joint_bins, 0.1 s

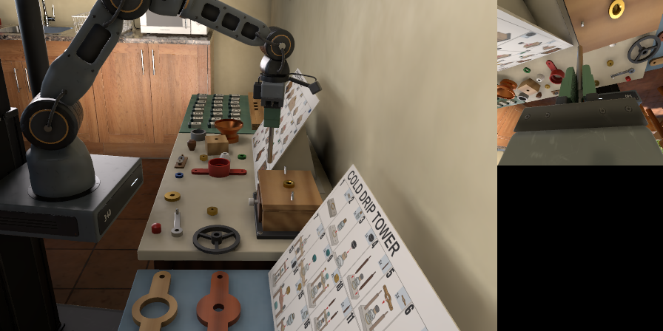R joints -19 28 85 0 67 19, 533 164 220, 0 0 -100, 0 -100 0, 11. Torso joints 442. Base. Camera 574 -840 547, -9 91 -41, 99 11 3

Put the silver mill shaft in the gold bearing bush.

136 133 119 128 132 122 1 128 128 128 128
